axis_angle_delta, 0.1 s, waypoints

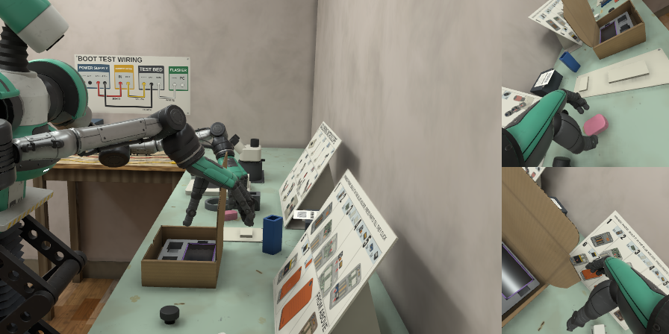R 516 -180 957, -1 1 -100, 97 26 -1, 96, tips 15 -12 123, 21 106 124, 4 106 125, -13 107 122, -28 104 102. L 513 357 834, -1 0 -100, -48 88 0, 52, tips 15 -14 124, 24 -81 125, 6 -80 126, -10 -40 66, -21 -39 60. Base. Camera 578 -1172 1285, 0 98 -22, 100 0 2

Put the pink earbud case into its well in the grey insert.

right position: 0.0 0.0 0.0; thumb: 0.0 0.0 0.0
left position: 0.0 0.0 -2.2; rotation: 0.46 -0.54 0.70 0.9; gripper: 5.1; thumb: 0.0 0.0 0.1; index: 0.0 0.0 0.0; middle: 0.0 0.0 0.0; ring: 0.0 -0.1 -0.1; little: 0.0 0.0 -0.2
base: 0.0 0.0 0.0
